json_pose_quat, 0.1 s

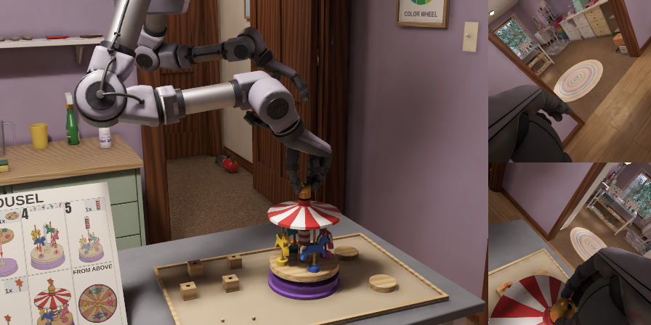R 318 -284 235, -1 0 -100, 83 56 0, 21, tips 14 27 124, 22 64 125, 5 63 125, -12 41 59, -27 38 54. L 359 351 310, 7 -1 -100, -100 -2 -7, 96, tips 15 12 123, 26 -105 124, 5 -106 125, -16 -106 122, -40 -102 103. Base. Camera 140 -1402 612, 4 96 -28, 100 -5 -2
{"right": {"position": [0.318, -0.284, 0.235], "rotation": [0.004, -0.468, -0.884, 0.000], "gripper": 0.021, "thumb": [0.014, 0.027, 0.124], "index": [0.022, 0.064, 0.125], "middle": [0.005, 0.063, 0.125], "ring": [-0.012, 0.041, 0.059], "little": [-0.027, 0.038, 0.054]}, "left": {"position": [0.359, 0.351, 0.310], "rotation": [0.024, -0.713, 0.701, -0.028], "gripper": 0.096, "thumb": [0.015, 0.012, 0.123], "index": [0.026, -0.105, 0.124], "middle": [0.005, -0.106, 0.125], "ring": [-0.016, -0.106, 0.122], "little": [-0.040, -0.102, 0.103]}, "base": [0.000, 0.000, 0.000]}

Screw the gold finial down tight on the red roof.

{"right": {"position": [0.318, -0.283, 0.234], "rotation": [0.000, -0.664, -0.747, 0.002], "gripper": 0.006, "thumb": [0.017, 0.045, 0.119], "index": [0.021, 0.056, 0.122], "middle": [0.005, 0.055, 0.122], "ring": [-0.012, 0.042, 0.057], "little": [-0.027, 0.039, 0.052]}, "left": {"position": [0.359, 0.351, 0.311], "rotation": [0.025, -0.713, 0.701, -0.028]}}
